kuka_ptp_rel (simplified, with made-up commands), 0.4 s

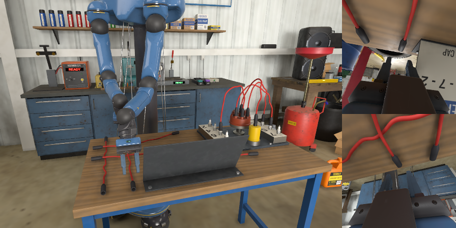R joints -51 27 56 9 -112 19, 306 117 73, -42 -28 -87, 55 -83 0, 40. L joints 14 22 60 -24 -48 -141, 652 424 74, 48 43 -77, -66 75 0, 40. Torso joints 825. Base. Camera 1210 871 515, -86 -42 -30, -44 90 0

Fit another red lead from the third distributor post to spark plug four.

R: PTP_REL {A1 -0.22, A2 0.28, A3 -0.59, A4 0.11, A5 0.32, A6 0.18}
L: PTP_REL {A1 0.36, A2 0.07, A3 -0.09, A4 0.24, A5 0.14, A6 -0.44}
